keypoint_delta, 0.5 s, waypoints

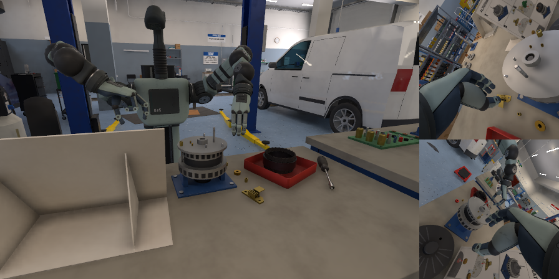R -223 142 602, 21 98 4, 96 -22 20, 53, tips 13 7 104, 20 72 105, 6 72 106, -8 34 55. L 85 193 647, -1 100 -1, 16 1 99, 18, tips 12 -24 105, 17 -55 106, 3 -54 106, -11 -55 102. Base. Camera 384, 0 33 95, 100 -1 0

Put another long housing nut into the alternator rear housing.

R500500500495501499504499501t500500500i500500500m500500500r500500499 L540646505507499504494499498t500500500i500501499m500500500r500499500 B500500500
